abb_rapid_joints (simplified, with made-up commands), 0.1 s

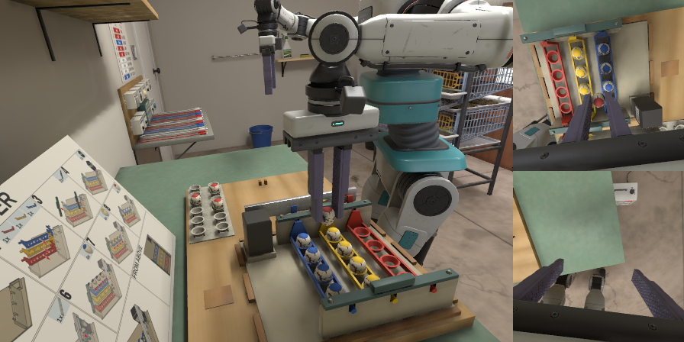R joints 95 28 -79 101 -83 102 -106, 430 -95 247, 0 0 -100, 0 -100 0, 128. L joints 113 108 -110 109 -96 94 -68, 284 551 135, 1 0 -100, 94 34 1, 25. Torso joints 385. Base. Camera 323 987 396, 15 -91 -39, -99 -13 -7
T_ROB_R: MoveAbsJ [95.0,28.3,-78.7,101.1,-82.8,102.4,-106.0], v10, fine, tool0;
T_ROB_R: g_MoveTo 128.0;
T_ROB_L: MoveAbsJ [113.0,107.7,-109.8,108.7,-95.7,93.8,-67.8], v10, fine, tool0;
T_ROB_L: g_MoveTo 24.8;
Set_torso [385.3];
Set_base [0.0,0.0,0.0];

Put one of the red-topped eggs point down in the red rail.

T_ROB_R: MoveAbsJ [95.0,28.3,-78.8,101.2,-82.9,102.4,-105.9], v10, fine, tool0;
T_ROB_L: MoveAbsJ [112.4,116.5,-107.7,110.7,-98.2,95.9,-74.5], v400, fine, tool0;
T_ROB_L: g_MoveTo 21.8;
